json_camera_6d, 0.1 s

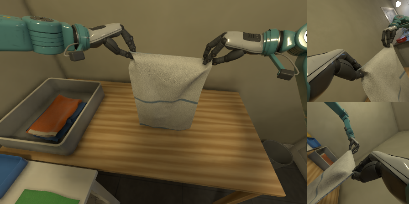R 176 -133 433, -51 28 81, -80 -51 -32, 0, tips 16 39 125, 22 51 126, 5 50 125. L -71 -161 443, 56 37 75, -54 84 -2, 0, tips 14 -39 125, 22 -50 126, 5 -53 126. Base. Head 6 46. Camera 698, 0 -70 -72
{"right": {"position": [0.176, -0.133, 0.433], "rotation": [-0.328, 0.809, -0.489, -0.796, -0.515, -0.318], "gripper": 0.000, "thumb": [0.016, 0.039, 0.125], "index": [0.022, 0.051, 0.126], "middle": [0.005, 0.050, 0.125]}, "left": {"position": [-0.071, -0.161, 0.443], "rotation": [0.635, 0.391, -0.667, -0.537, 0.843, -0.017], "gripper": 0.000, "thumb": [0.014, -0.039, 0.125], "index": [0.022, -0.050, 0.126], "middle": [0.005, -0.053, 0.126]}, "base": [0.000, 0.000, 0.000], "head": [0.101, 0.800]}

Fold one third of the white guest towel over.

{"right": {"position": [0.177, -0.132, 0.432], "rotation": [-0.329, 0.809, -0.487, -0.796, -0.515, -0.318], "gripper": 0.000, "thumb": [0.019, 0.071, 0.111], "index": [0.019, 0.030, 0.116], "middle": [0.005, 0.041, 0.120]}, "left": {"position": [-0.071, -0.161, 0.442], "rotation": [0.635, 0.392, -0.666, -0.537, 0.843, -0.016], "gripper": 0.000, "thumb": [0.019, -0.071, 0.110], "index": [0.018, -0.029, 0.115], "middle": [0.005, -0.041, 0.119]}, "base": [-0.054, -0.016, -0.005], "head": [0.100, 0.799]}
